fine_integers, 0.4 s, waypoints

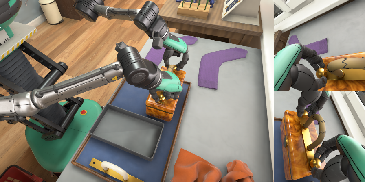R 636 -16 848, 0 1 -100, 70 71 0, 19, tips 15 30 124, 23 65 126, 6 64 125, -9 40 59, -22 39 53. L 652 138 846, 1 0 -100, -93 -36 -1, 19, tips 14 -30 124, 23 -63 124, 6 -65 125, -10 -39 59, -21 -40 54. Camera 662 -340 1270, -20 60 -78, 96 29 -3
63606,-1619,84787,-11910,-29011,-67,1929,1491,3012,12405,2336,6505,12551,602,6376,12493,-941,3995,5898,-2160,3943,5349,65173,13764,84588,-25889,17739,-85,1892,1354,-2991,12394,2330,-6258,12441,572,-6509,12485,-957,-3939,5936,-2098,-3960,5366

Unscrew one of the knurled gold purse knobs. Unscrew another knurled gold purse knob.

63549,-1518,84689,-19796,-24316,-56,2917,1474,2435,12397,2344,7138,12539,605,7029,12481,-942,4000,6032,-2064,3931,5504,65188,13708,84557,-17191,26215,-2,2940,1408,-2267,12397,2319,-6834,12457,569,-7082,12490,-986,-3955,5995,-2044,-3961,5523
